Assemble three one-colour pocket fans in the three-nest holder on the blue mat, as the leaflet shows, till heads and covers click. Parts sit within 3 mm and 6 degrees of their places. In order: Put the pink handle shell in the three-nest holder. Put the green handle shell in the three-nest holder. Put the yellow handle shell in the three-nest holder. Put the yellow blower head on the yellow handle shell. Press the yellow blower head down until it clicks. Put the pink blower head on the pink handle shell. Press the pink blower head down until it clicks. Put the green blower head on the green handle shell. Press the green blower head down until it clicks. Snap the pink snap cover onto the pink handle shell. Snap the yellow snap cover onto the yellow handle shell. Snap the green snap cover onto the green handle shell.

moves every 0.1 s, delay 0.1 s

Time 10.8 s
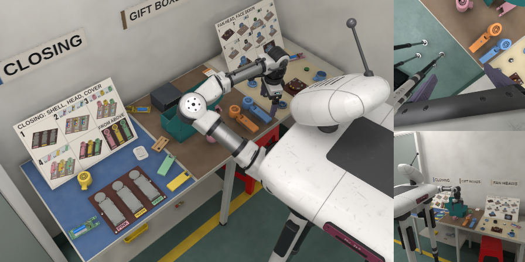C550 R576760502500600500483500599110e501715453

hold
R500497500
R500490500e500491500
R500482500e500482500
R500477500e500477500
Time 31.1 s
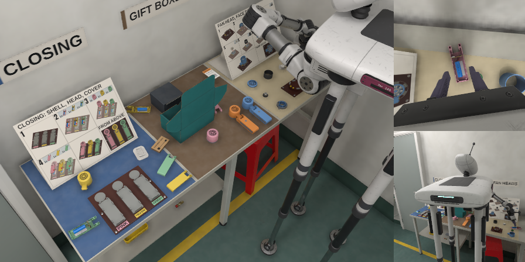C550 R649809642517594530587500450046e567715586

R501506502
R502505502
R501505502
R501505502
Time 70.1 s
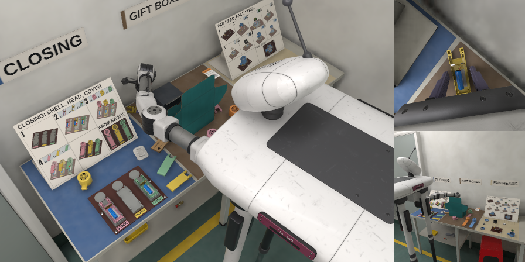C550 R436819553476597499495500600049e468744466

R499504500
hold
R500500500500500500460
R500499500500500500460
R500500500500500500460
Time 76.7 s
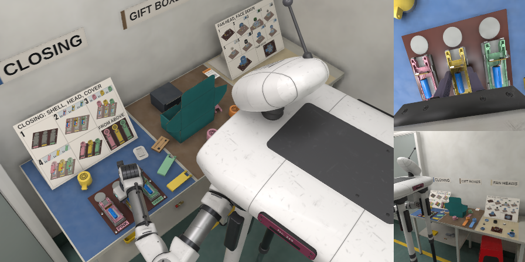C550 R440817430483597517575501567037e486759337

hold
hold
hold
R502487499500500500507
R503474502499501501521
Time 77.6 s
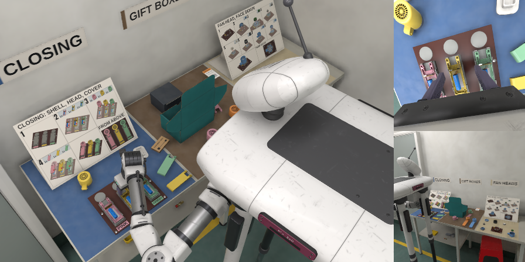C550 R440806437479597514577508563070e478753342

R496486557499507505500
R497487554500507503500
R498490543501506502500
R498493530501505501500
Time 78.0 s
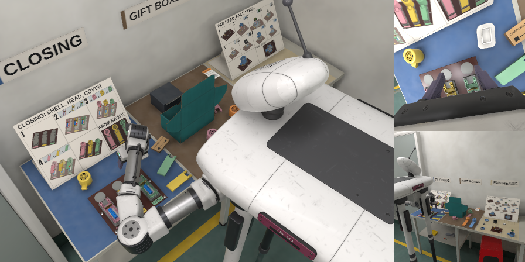C550 R439799461473595515582515555070e460750363

R499496515
R500499505
hold
hold
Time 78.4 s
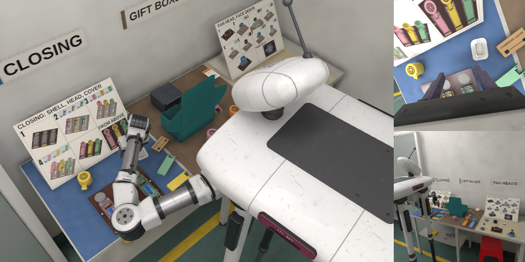C550 R438797470473595517584515551070e456749370

B500501500
B501505500
B501511500
B502518500
B503524500
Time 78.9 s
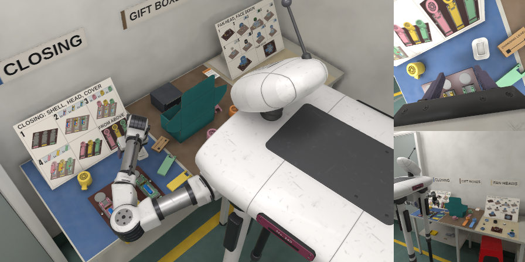C550 R437797468473595517584515551070e454749368

B503529500
B503532500
B504536500
B505539500
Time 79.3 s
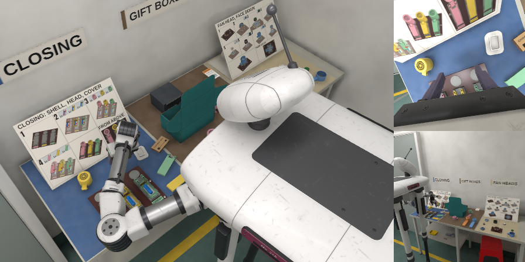C550 R428797460473595517584515551070e446749360

B505541500
B505541500
B504542500
B504541500
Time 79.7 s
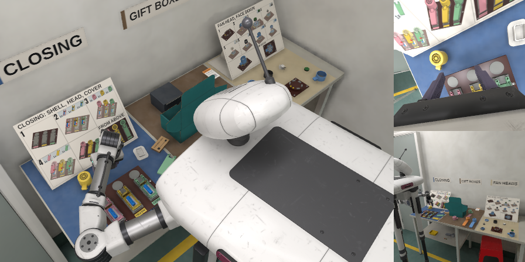C550 R415797449473595517584515551070e433749348

B504540500
B505537500
B504534500
B503529500
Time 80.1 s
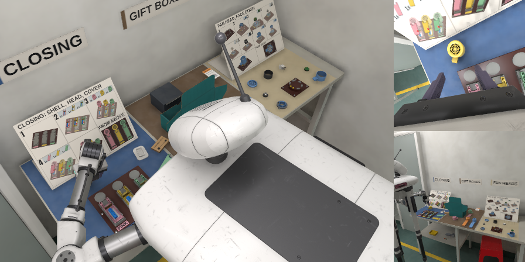C550 R402797437473595517584515551070e420749337

B503525500
B503520500
B502514500
B501508500
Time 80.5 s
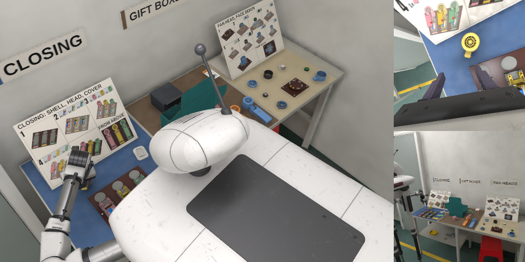C550 R394797429473595517584515551070e411749329

hold
hold
hold
hold
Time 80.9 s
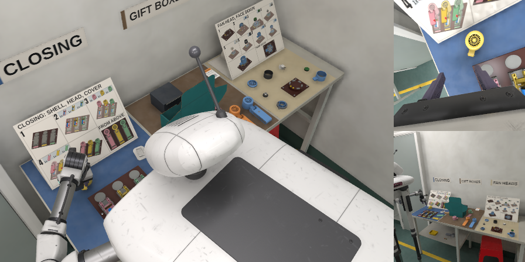C550 R392797428473595517584515551070e410749328

hold
R502503512503502498500
R504506526505505495500
R505510537507507494500
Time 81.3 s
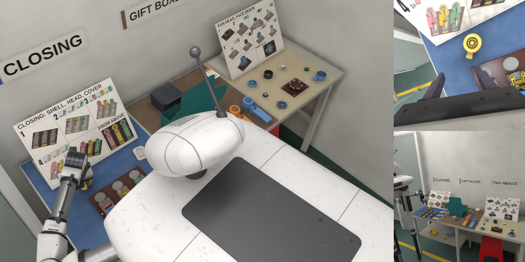C550 R393798432475595520586512550070e410750329

R504514540508507494500
R502517531506505495500
R500517519
R500511508502501499500
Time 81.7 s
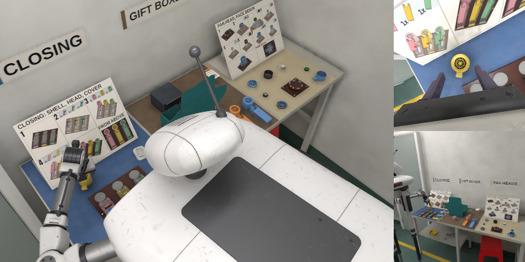C550 R394804446485594530590501543070e408757338

R500504502
hold
hold
R499510502499499501492
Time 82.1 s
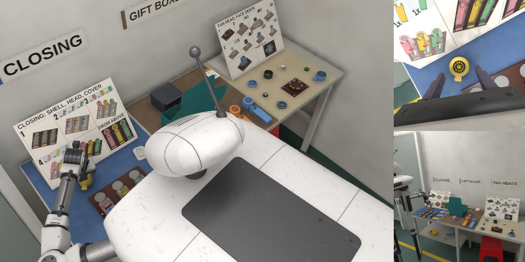C550 R394806447486594531590499543070e408759339

R498520505
R497525507
R496524508
R496522507
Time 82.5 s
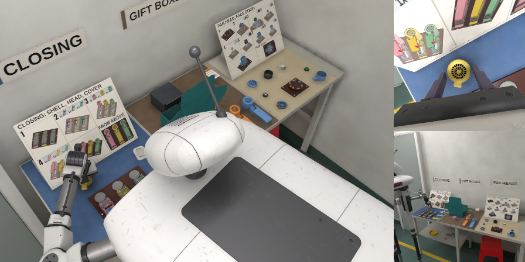C550 R393814449485594530590500543062e408762341

R497519506
R498512504
hold
R500501500500500500460
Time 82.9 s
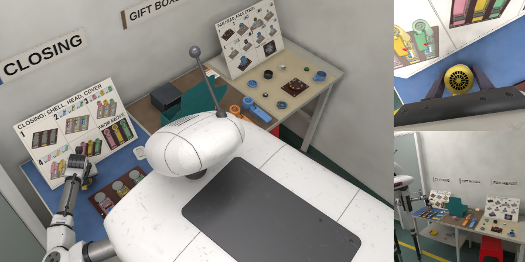C550 R392821451485594530590500543062e409765343

R500501500500500500460
R500501500500500500460
hold
R499501500500500500460
R499501500500500500490
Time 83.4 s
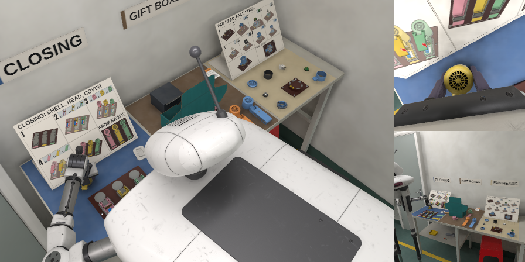C550 R392821452485594530590500543051e409766343

R499501500500500500490
R500501500500500500490
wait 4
R501490500500499500500
R505480499499497500500
